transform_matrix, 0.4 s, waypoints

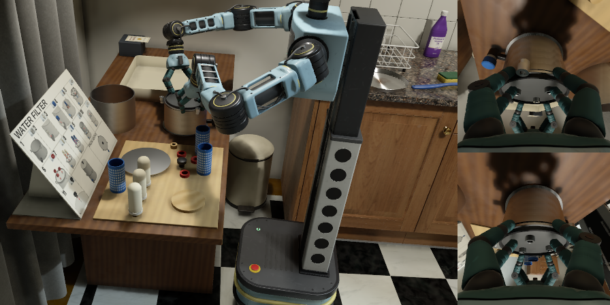R 505 -88 923, -22 40 -89, -88 -48 0, 56, tips 18 -36 131, 19 36 131, -19 36 131, -19 -36 131. L 442 23 922, 22 -40 -89, 87 49 0, 56, tips 18 36 131, 19 -36 132, -19 -36 131, -19 36 131. Base. Camera 193 1479 1681, 6 -84 -54, -99 -12 7
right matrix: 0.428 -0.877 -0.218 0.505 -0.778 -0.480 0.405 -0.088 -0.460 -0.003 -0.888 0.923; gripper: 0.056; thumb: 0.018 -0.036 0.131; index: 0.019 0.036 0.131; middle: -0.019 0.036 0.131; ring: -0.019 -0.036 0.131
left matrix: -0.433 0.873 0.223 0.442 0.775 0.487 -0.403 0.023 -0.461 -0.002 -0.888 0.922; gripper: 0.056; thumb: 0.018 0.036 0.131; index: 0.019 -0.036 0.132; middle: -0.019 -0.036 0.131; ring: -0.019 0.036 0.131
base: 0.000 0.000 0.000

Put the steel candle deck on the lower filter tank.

right matrix: 0.430 -0.875 -0.222 0.503 -0.774 -0.484 0.409 -0.086 -0.465 -0.005 -0.885 0.920; gripper: 0.041; thumb: 0.018 -0.033 0.130; index: 0.019 0.032 0.131
left matrix: -0.429 0.874 0.227 0.443 0.773 0.485 -0.409 0.021 -0.468 0.000 -0.884 0.919; gripper: 0.041; thumb: 0.017 0.033 0.130; index: 0.019 -0.031 0.131
